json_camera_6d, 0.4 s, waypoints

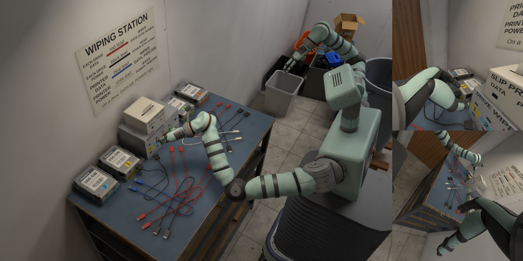R 481 -310 1558, -9 58 81, -85 38 -36, 81, tips 13 -10 103, 18 89 104, 3 90 105. L -142 29 1320, -64 12 76, 62 -50 60, 20, tips 13 -17 105, 13 -62 105, 5 -37 63. Base. Camera 1132, 0 -70 -71
{"right": {"position": [0.481, -0.310, 1.558], "rotation": [0.519, 0.719, -0.461, -0.850, 0.380, -0.364], "gripper": 0.081, "thumb": [0.013, -0.010, 0.103], "index": [0.018, 0.089, 0.104], "middle": [0.003, 0.090, 0.105]}, "left": {"position": [-0.142, 0.029, 1.320], "rotation": [-0.457, -0.854, -0.248, 0.616, -0.505, 0.604], "gripper": 0.020, "thumb": [0.013, -0.017, 0.105], "index": [0.013, -0.062, 0.105], "middle": [0.005, -0.037, 0.063]}, "base": [0.000, 0.000, 0.000]}

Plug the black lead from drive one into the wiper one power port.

{"right": {"position": [0.481, -0.310, 1.558], "rotation": [0.519, 0.719, -0.462, -0.850, 0.380, -0.364], "gripper": 0.081, "thumb": [0.013, -0.010, 0.103], "index": [0.018, 0.089, 0.104], "middle": [0.003, 0.090, 0.105]}, "left": {"position": [-0.154, 0.126, 1.387], "rotation": [-0.306, -0.945, -0.114, 0.891, -0.327, 0.316], "gripper": 0.020, "thumb": [0.013, -0.016, 0.105], "index": [0.013, -0.063, 0.105], "middle": [0.005, -0.037, 0.063]}, "base": [0.000, 0.000, 0.000]}
